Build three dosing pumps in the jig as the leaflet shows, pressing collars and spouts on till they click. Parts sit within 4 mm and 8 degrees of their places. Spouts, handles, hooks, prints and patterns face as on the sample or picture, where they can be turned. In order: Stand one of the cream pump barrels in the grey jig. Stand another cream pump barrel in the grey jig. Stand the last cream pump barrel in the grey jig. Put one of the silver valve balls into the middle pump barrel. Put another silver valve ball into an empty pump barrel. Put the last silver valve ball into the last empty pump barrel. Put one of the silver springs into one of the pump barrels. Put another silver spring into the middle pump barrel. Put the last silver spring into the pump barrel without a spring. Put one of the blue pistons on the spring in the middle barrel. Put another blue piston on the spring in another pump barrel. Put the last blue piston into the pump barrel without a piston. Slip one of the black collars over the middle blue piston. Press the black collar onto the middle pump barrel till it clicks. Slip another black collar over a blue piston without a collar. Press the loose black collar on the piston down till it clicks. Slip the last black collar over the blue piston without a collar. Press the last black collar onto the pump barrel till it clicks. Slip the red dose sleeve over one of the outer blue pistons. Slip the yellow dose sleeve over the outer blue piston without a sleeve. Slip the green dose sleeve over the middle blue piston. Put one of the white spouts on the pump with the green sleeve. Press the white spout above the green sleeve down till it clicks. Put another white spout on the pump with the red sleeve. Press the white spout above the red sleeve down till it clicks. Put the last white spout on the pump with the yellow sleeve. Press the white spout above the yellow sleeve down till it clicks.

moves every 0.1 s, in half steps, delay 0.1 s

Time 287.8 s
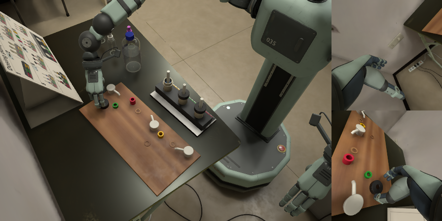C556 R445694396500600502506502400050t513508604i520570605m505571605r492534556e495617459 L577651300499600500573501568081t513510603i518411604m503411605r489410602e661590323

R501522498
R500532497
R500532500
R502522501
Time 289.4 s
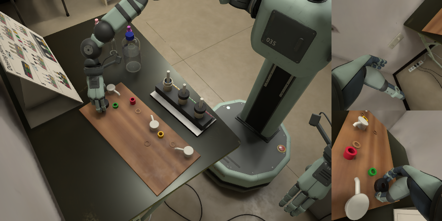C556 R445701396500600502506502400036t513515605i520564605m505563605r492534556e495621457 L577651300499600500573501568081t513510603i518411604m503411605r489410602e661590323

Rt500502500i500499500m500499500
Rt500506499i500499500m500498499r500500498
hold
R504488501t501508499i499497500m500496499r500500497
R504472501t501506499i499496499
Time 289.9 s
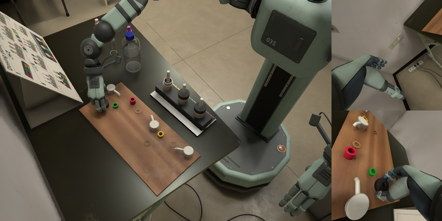C556 R445701396500600502506502400034t513516604i520563606m505563605r492534554e495621457 L577651300499600500573501568081t513510603i518411604m503411605r489410602e661590323

R519458505499502502500r500500498
R545450510t500507499r500500498
R569444516500504500500r500500498
R583444517t500508499i500496500m500496499r500500498e514456570
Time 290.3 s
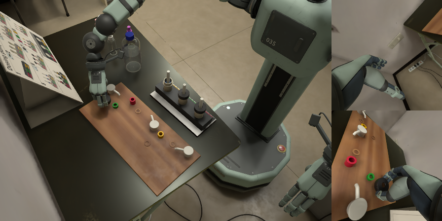C556 R451692397499600501505501400034t513516604i520563605m505562605r492534551e496611467 L577651300499600500573501568081t513510603i518411604m503411605r489410602e661590323

R589444516500504500500t500509499r500500498
R590446518r500501498
R592446519501502498500r500501498
R590446518501502498500
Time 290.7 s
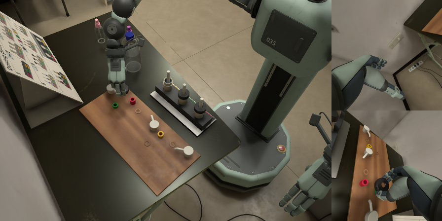C556 R467682399499600501502501400033t513516605i520563606m505562605r492534549e500606479 L577651300499600500573501568081t513510603i518411604m503411605r489410602e661590323

R590444518498504499500
R590446518498504499500r500501499
R588448518
R580452517501502498500
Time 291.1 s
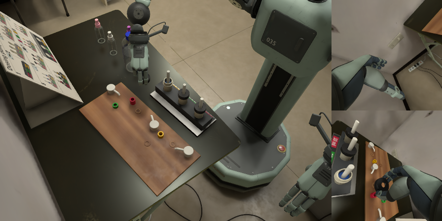C556 R486670403500600501499501400033t513516605i520563606m505562605r492535548e505603491 L577651300499600500573501568081t513510603i518411604m503411605r489410602e661590323

R564468512501504498500
R539496508
R519510505
R508508503
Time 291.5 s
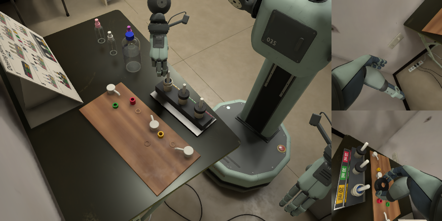C556 R500664405500600501497501400033t513516605i520563606m505562605r492536547e508602496 L577651300499600500573501568081t513510603i518411604m503411605r489410602e661590323

hold
hold
hold
R511502509
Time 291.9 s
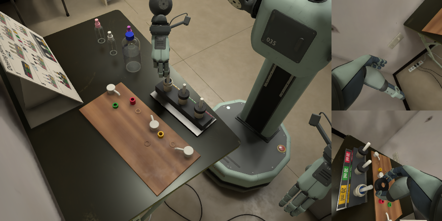C556 R500665405500600501497501400033t513516605i520563606m505562605r492536547e508603496 L577651300499600500573501568081t513510603i518411604m503411605r489410602e661590323

R519506518501500498500
R522512520502500497500
R518516516502500497500
R511520509
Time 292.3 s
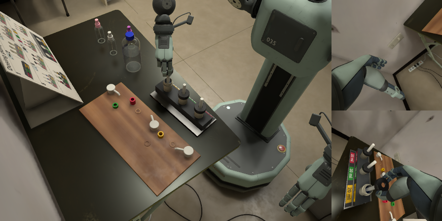C556 R504668408502600502497503400033t513516605i520563606m505562605r492536547e509605499 L577651300499600500573501568081t513510603i518411604m503411605r489410602e661590323

R503520502
R502518501
R502514501
hold
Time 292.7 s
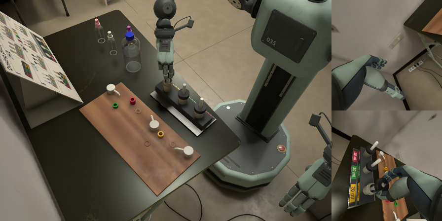C556 R504672409502600503497503400033t513516605i520563606m505562605r492536547e508607499 L577651300499600500573501568081t513510603i518411604m503411605r489410602e661590323

hold
hold
R502512501
R500526503
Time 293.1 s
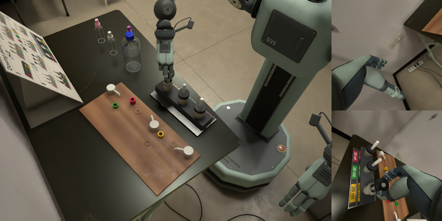C556 R504673409502600503497503400033t513516605i520563606m505562605r492536547e508607499 L577651300499600500573501568081t513510603i518411604m503411605r489410602e661590323

R500532503
R502526501
R503520502
R502516501
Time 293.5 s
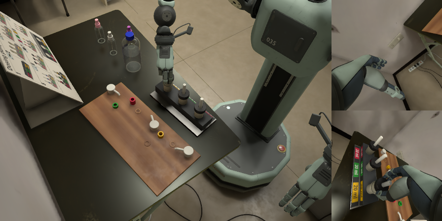C556 R504679409502600503497503400033t513516605i520563606m505562605r492536547e507609498 L577651300499600500573501568081t513510603i518411604m503411605r489410602e661590323

R502516501
R502514501
R502508501
hold
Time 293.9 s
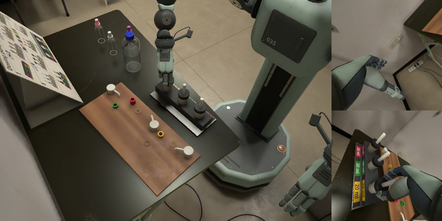C556 R504682409502600503497503400033t513516605i520563606m505562605r492536547e506609498 L577651300499600500573501568081t513510603i518411604m503411605r489410602e661590323

hold
hold
hold
hold
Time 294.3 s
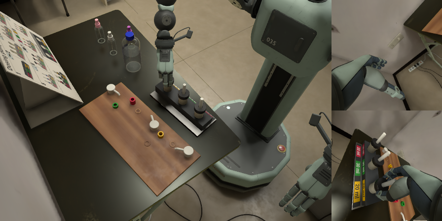C556 R504682409502600503497503400033t513516605i520563606m505562605r492536547e506609498 L577651300499600500573501568081t513510603i518411604m503411605r489410602e661590323

hold
Rt501507499m500497499
Rt500503500i500499500m500499500
Rt500499500i500501500m500501500
hold
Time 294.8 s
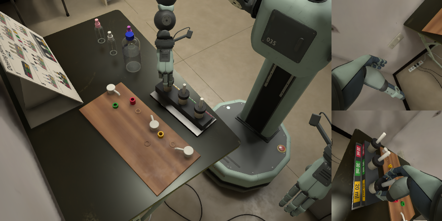C556 R504682409502600503497503400035t513515605i520563606m505563605r492536547e506609498 L577651300499600500573501568081t513510603i518411604m503411605r489410602e661590323

Rt500499500i500501500m500501500
Rt500499500i500501500m500501500
Rt500497500i500503500m500503500
Rt500495500i500505500m500505500r500499502
Rt500496500i500504500r500499504
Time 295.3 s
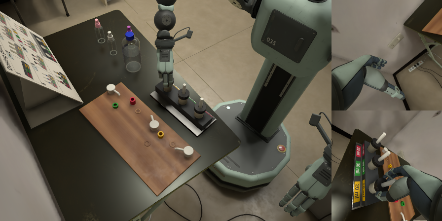C556 R504682409502600503497503400038t512514605i520565606m505564605r492536547e506609498 L577651300499600500573501568081t513510603i518411604m503411605r489410602e661590323

Rt500498500i500502500r500498505
Rr500499505
R502492501499500502500r500499504
R503486500r500500503
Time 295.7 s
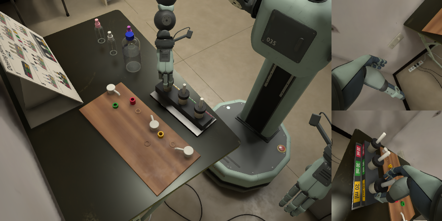C556 R504682409502600503497503400046t512510605i520569606m505568605r492534553e506610498 L577651300499600500573501568081t513510603i518411604m503411605r489410602e661590323

R503482500499500504500e500502500
R503484500499500504500
R503490500
hold
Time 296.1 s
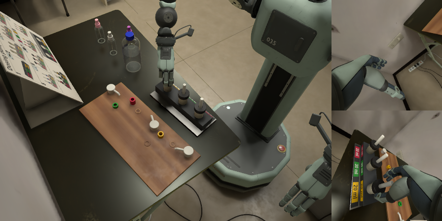C556 R505678408500600502497502400046t512510605i520569606m505568605r492534555e507610498 L577651300499600500573501568081t513510603i518411604m503411605r489410602e661590323

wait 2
Rt500503500i500497500m500497500
Rt500507500i500493500m500493500
Rt500510500i500490500m500490500
Rt500511500i500489500m500489500
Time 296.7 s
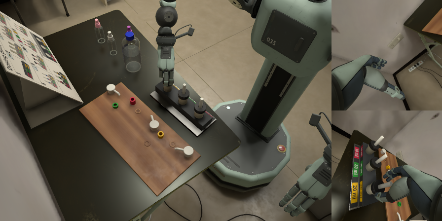C556 R505678408500600502497502400037t512514605i520564606m505564605r492534555e507610498 L577651300499600500573501568081t513510603i518411604m503411605r489410602e661590323

Rt500510500i500494500m500495500
Rt500504500i500494500m500495500
Rt500500499i500498500m500499500
Rt501508497i499493498m500494498
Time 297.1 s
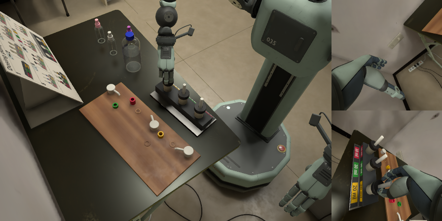C556 R505678408500600502497502400019t512524605i520555606m505555605r492534555e507610498 L577651300499600500573501568081t513510603i518411604m503411605r489410602e661590323

R500502503t500501500i500498500m500499500
R500508503t500502500i499497500m500498500
R499512504t501510497i499495498m500495498r500500498
R499514504499500502500t500500501i500501500m500499500r500500501
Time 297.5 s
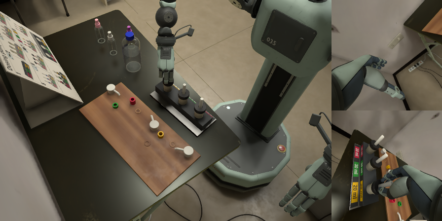C556 R505679409500600502497502400013t513526604i520551605m505553605r492534555e507610498 L577651300499600500573501568081t513510603i518411604m503411605r489410602e661590323

R499518507t500498501m500501501r500500501
R499522507i501505502
R499528507t499495501i501506501
R499530507t499494502i501506502m500503501
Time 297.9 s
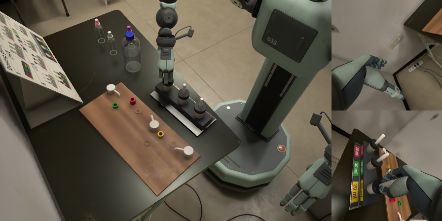C556 R504680409499600500497500400007t513530603i519549604m505551605r492534556e507611499 L577651300499600500573501568081t513510603i518411604m503411605r489410602e661590323

R499532507t499493502i501507502
Rt499492502i501508502
Rm501504501
Rt499491503i502509503m501504502
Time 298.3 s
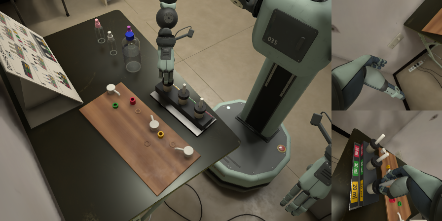C556 R504680409498600500497500400008t513530603i519549604m505551604r492534556e507611499 L577651300499600500573501568081t513510603i518411604m503411605r489410602e661590323

Ri501508502
Rt500499501i500503501m500499500r500500499
R499528507t500504499i500499500m500497499r500500497
R501516506t500502499i500499500m500498499
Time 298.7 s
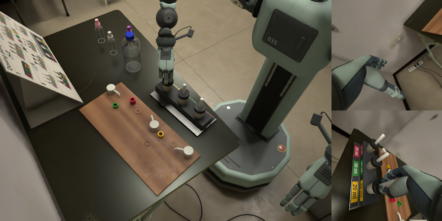C556 R504680409498600500497500400008t513530603i519550604m505551605r492534555e507611499 L578651300499600499573501568081t513510603i518411604m503411605r489410602e661590323

R500504503t499500500i500501500m499500500
R502494501t500499500r500500498
R503488502t500501500i500500501r500500498
R504488501t500502500i500499500m500499500
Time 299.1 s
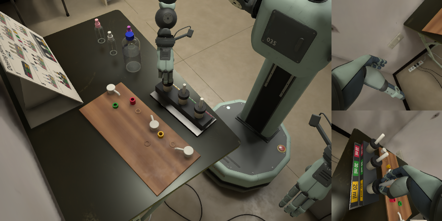C556 R504679409499600502497502400009t513529603i520551604m505550604r492534552e507610499 L577651300499600500573501568081t513510603i518411604m503411605r489410602e661590323

Rt500504500i500498500r500501498
Rt500502500
Rt500501500
Rt500499500
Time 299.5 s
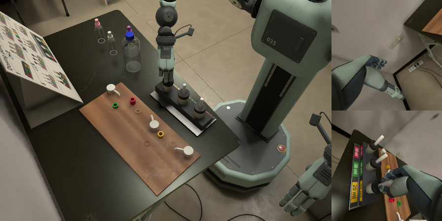C556 R504678409499600501497501400006t513531604i520550605m505550604r492535550e507610499 L577651300499600500573501568081t513510603i518411604m503411605r489410602e661590323

hold
Rt500501500i500501500
Rt500501500m500501500
Rt500499500m500502500
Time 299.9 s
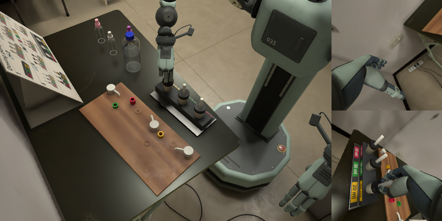C556 R504678409499600501497501400007t513530604i520550605m505550604r492535550e507610499 L577651300499600500573501568081t513510603i518411604m503411605r489410602e661590323

Ri500502500m500502500
Rt500498500m500502500
Rt500496500i500505500m500505500
Rt500491500i500508500m500508500r500499503
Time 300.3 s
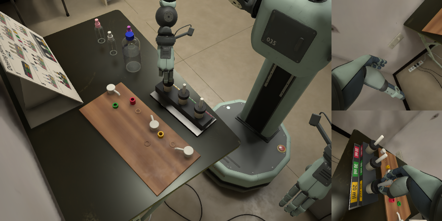C556 R504678409499600501497501400010t513529604i520552605m505552604r492535550e507610499 L577651300499600500573501568081t513510603i518411604m503411605r489410602e661590323

Rt500487501i500511501m500511501r500499504
Rt500486501i500512501m500512501r500499504
Rt500488500i500509500m500510500r500500503
Rm500506500
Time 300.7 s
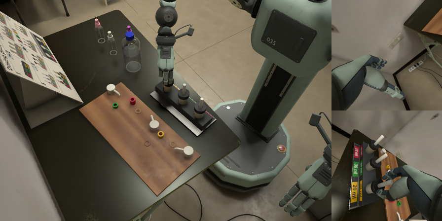C556 R504678409499600501497501400037t513515605i520565606m505565605r492534554e507610499 L577651300499600500573501568081t513510603i518411604m503411605r489410602e661590323

Rt500496500
Ri500501500
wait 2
R502502501
R502510501
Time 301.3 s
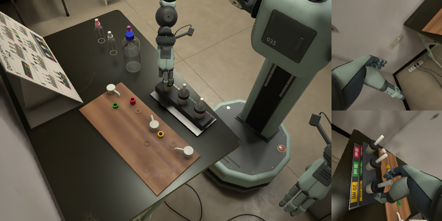C556 R504678409499600501497501400047t513509605i520569605m505569605r492534555e507610499 L577651300499600500573501568081t513510603i518411604m503411605r489410602e661590323

R502516501501500498500
R500518500
R500514500
hold
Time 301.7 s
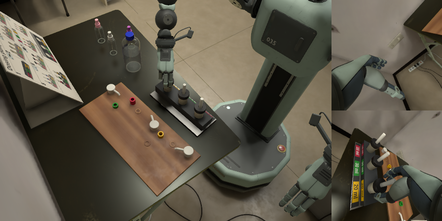C556 R504682409500600502497502400047t513509605i520569605m505569605r492534555e506610498 L577651300499600500573501568081t513510603i518411604m503411605r489410602e661590323

hold
hold
Rt500504500i500497500m500497500
Rt500505500i500495500m500495500
Rt500505500i500495500
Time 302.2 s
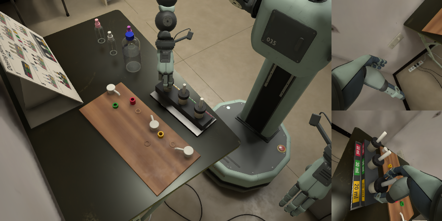C556 R504682409500600502497502400044t513511605i520567605m505567605r492534555e506611498 L577651300499600500573501568081t513510603i518411604m503411605r489410602e661590323

Rt500505500i500495500m500495500
Rt500504500i500495500m500496500
Rt500499500i500499500m501499500
Rt500504500i500498500
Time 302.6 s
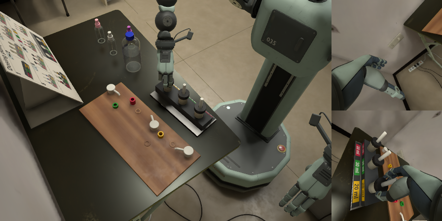C556 R504682409500600502497502400035t513515605i520563606m505562605r492534555e506611498 L577651300499600500573501568081t513510603i518411604m503411605r489410602e661590323

Rt501509498i499497499m500498499r500500498
R502496501
R502488501t501509498i499494499m500495499r500500498
R502486501t500508499r500500498
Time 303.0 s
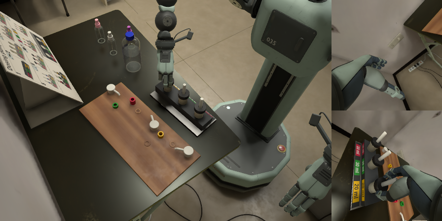C556 R504682409500600502497502400034t513517604i520563605m505562605r492534553e506610498 L577651300499600500573501568081t513510603i518411604m503411605r489410602e661590323

Rr500500498
R503496502t500505500i500495500m500498500r500500498
Rr500500498
R502498501t500507499i500496499r500500498
